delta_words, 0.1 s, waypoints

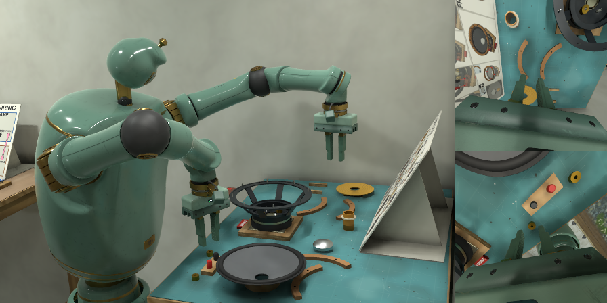R -84 570 1263, 1 100 0, -79 0 -62, 30. L 275 451 1502, 0 100 0, -84 0 54, 22. Base. Camera 616, -2 27 96, 100 7 0

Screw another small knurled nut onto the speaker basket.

R down 21 near 3 ccw 1 L right 0 cw 1 B500500500
